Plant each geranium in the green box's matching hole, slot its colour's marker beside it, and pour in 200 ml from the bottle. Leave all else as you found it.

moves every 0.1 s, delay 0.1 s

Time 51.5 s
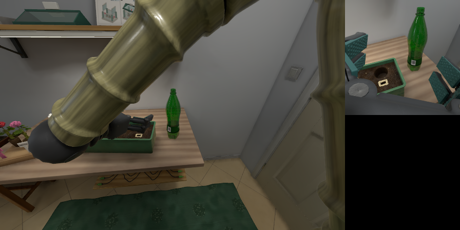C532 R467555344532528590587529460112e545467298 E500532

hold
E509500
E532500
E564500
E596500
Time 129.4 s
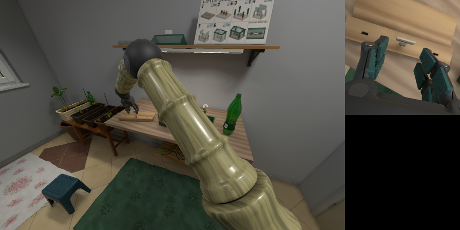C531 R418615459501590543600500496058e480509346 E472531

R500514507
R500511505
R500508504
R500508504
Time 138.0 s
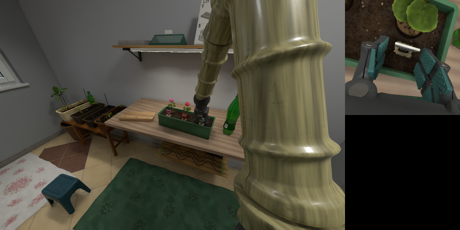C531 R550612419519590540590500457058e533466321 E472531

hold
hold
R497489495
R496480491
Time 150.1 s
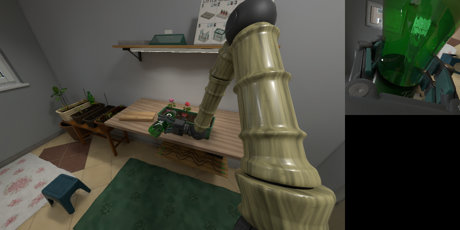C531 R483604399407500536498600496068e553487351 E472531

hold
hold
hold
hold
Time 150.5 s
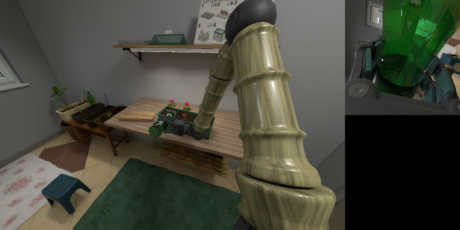C531 R483604399407500536498600496068e553487351 E472531

hold
hold
hold
hold
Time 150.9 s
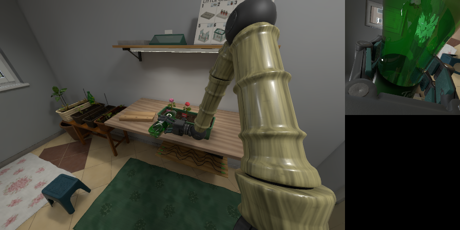C531 R483604399407500536498600496068e553487351 E472531

hold
hold
hold
hold
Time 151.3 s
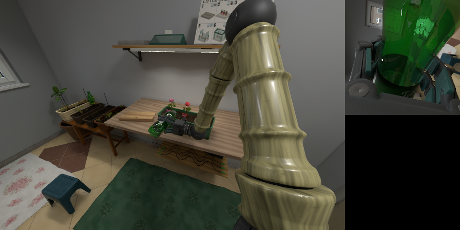C531 R483604399407500536498600496068e553487351 E472531

hold
hold
hold
R499495500499500501500
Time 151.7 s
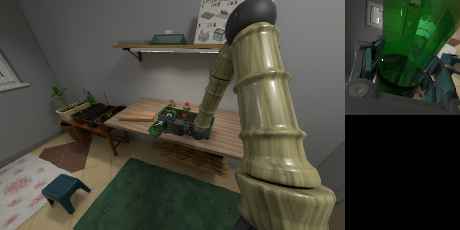C531 R483604399407500536498600496068e553487351 E472531

R499493500498500501500
R500494499
R500497499500501500500
hold
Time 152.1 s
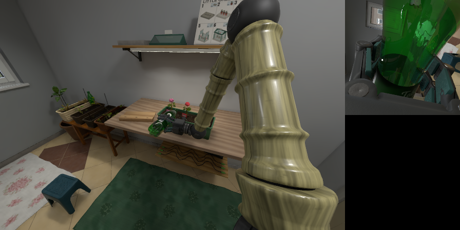C531 R483602399407500536497600494068e554486350 E472531

R500499500500500500500
hold
hold
R499499499
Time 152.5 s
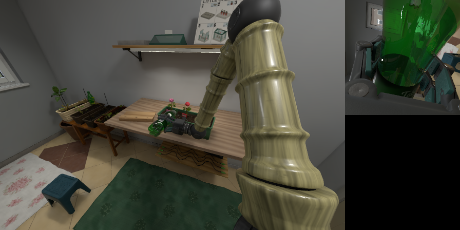C531 R483602399407500537497600493068e554486350 E472531

hold
hold
hold
hold
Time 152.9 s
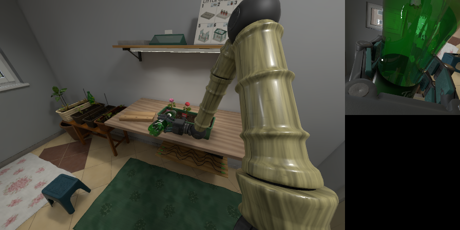C531 R483602399407499537497600493068e554486350 E472531

hold
hold
hold
hold
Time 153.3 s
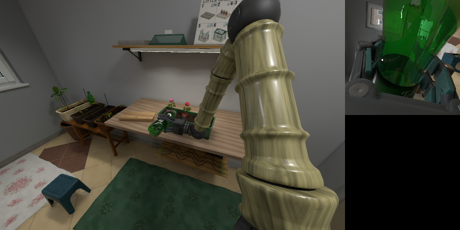C531 R483602399407500537497600493068e554486350 E472531

hold
hold
hold
hold
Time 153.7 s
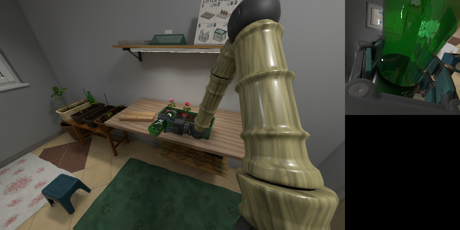C531 R483602399407500537497600493068e554486350 E472531

hold
R500500500
R500507499505500498500
R500513499509500496500
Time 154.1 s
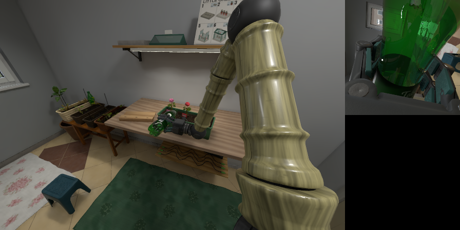C531 R483602399407500537497600493068e554486350 E472531

R500515500510500495500
R500512501510500495500
R500508501511500494500
R502504502511500494500
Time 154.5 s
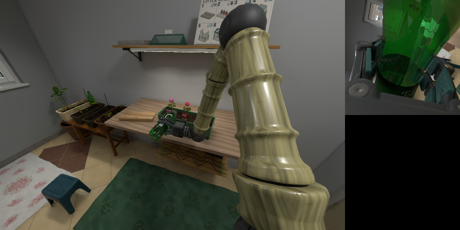C531 R483607399407500537502600506068e549490354 E472531

R506497502510501495500
R513490502508502496500
R528484503509505495500
R540479505512508494500
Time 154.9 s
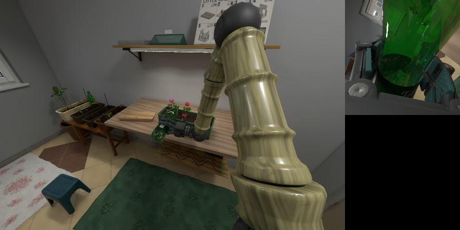C531 R486608401408502538511597523068e546489353 E472531

R547478506513509493500e517482480
R551479506514510493500
R552480507513510492500
R551481507512510491500
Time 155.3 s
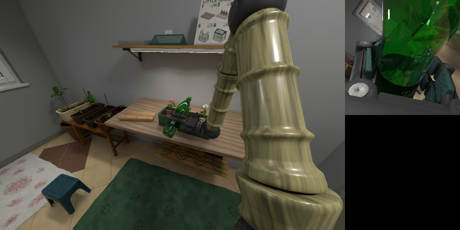C531 R506599404414503550526588539068e552481344 E472531

R551481507512510491500
R552481507512510491500
R553482507512510490500e508490485
R552483507511510489500e507492486
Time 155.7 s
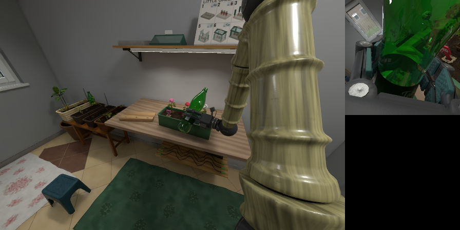C531 R529591407422504563544574550068e554475336 E472531

R552482507510510489500
R553483508510510489500
R553484508510510489500
R554487508509510489500e507499497
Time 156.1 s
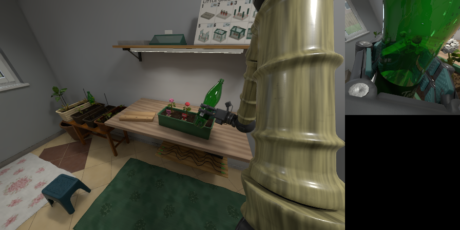C531 R553583410433505574563556554068e556471331 E472531

R553492509508511488500e507502501
R553499511508511487500e508508510
R549510513508511487500e510515520
R546520515507511487500e511521526
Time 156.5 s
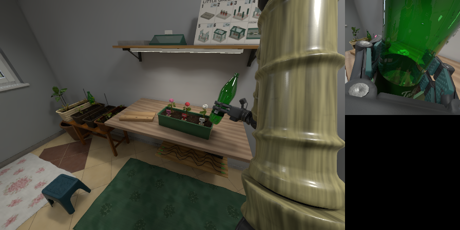C531 R576580415446506584580535549068e559472333 E472531

R541531516506511487500e513527532
R535538516505511487500e514532536
R530543515504510488500e514535536
R525543513503508490500e514536533
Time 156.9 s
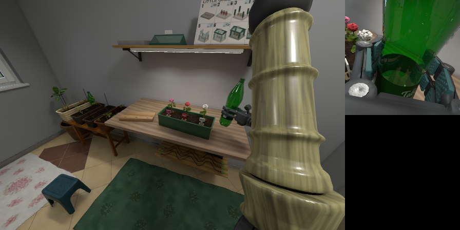C531 R595593422461506592592512538068e564483346 E472531

R518538509501506493500e513531526
R510530505500504496500
R503521501
R500515499
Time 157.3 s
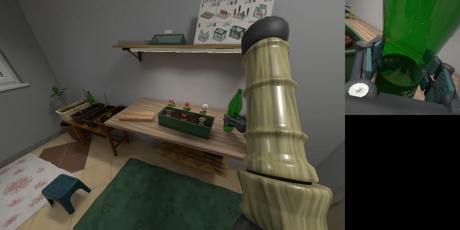C531 R603609426470507595595500530068e570497358 E472531

R500511499
R500508499
hold
R499500500
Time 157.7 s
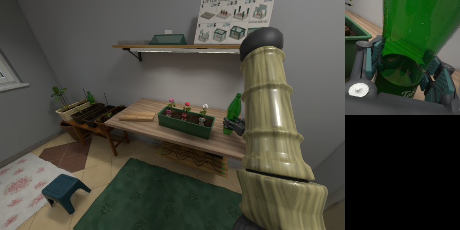C531 R603615426471507595596500529068e572501361 E472531

hold
hold
hold
R500499500
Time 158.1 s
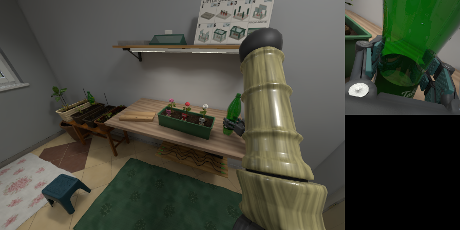C531 R603615426471507595596500529068e572501361 E472531

hold
hold
hold
hold
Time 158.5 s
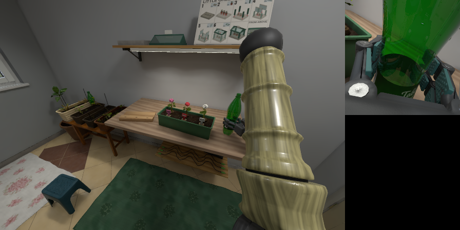C531 R604615426471507595596500529068e572501361 E472531

hold
hold
hold
hold
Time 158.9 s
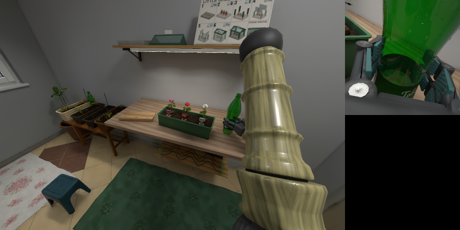C531 R604615426471507595596500529068e572501361 E472531

R500499499500500500540
R500499499500500500540
R499499500500500500540
R499500500
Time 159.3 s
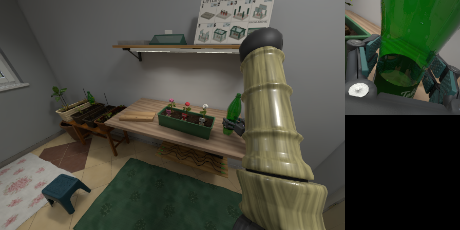C531 R604615426471507595596500529092e572501361 E472531

hold
hold
R501499495
R503498485
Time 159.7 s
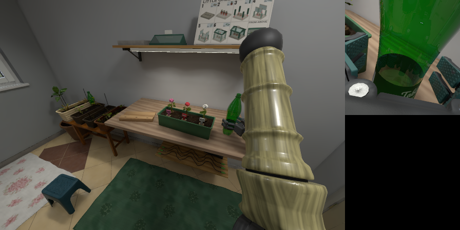C531 R604615426471507595596501529112e572501361 E472531

R506498474
R510497464e511498495
R512496458e514497494
R513494456e512497494
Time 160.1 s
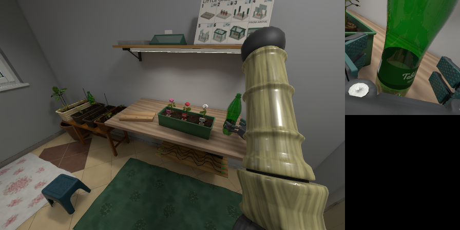C531 R607615416471507595596500529112e574501360 E472531

R511492461e510498495
R508492469e507497496
R506493479
R503496490
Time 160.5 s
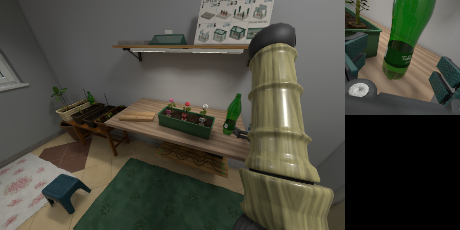C531 R611612400471507595596500529112e578499358 E472531

hold
R499500500
hold
hold
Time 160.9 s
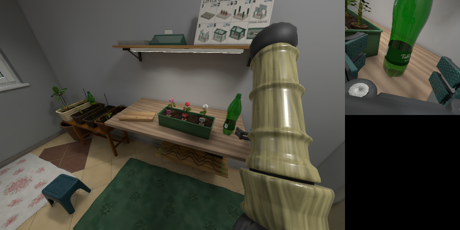C531 R613611396471507595596500529112e578499357 E472531

hold
hold
hold
hold
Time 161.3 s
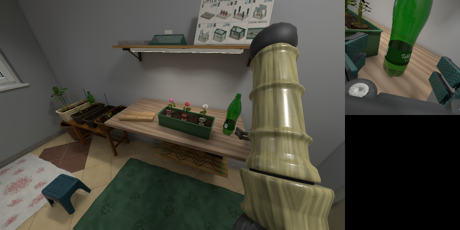C531 R613611396471507595596500529112e578499357 E472531

hold
hold
hold
hold
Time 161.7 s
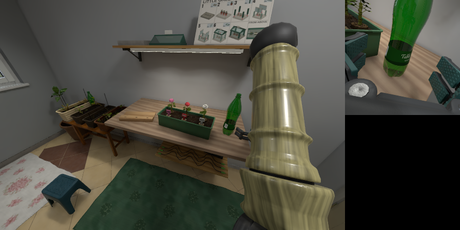C531 R613611397471507595596500529112e578499357 E472531

hold
hold
hold
hold
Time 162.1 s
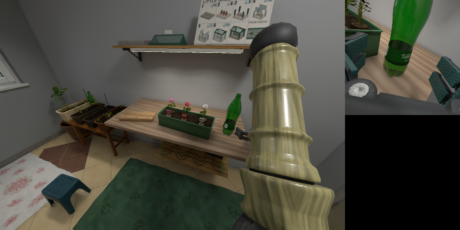C531 R613611397471507595596500529112e578499357 E472531

done
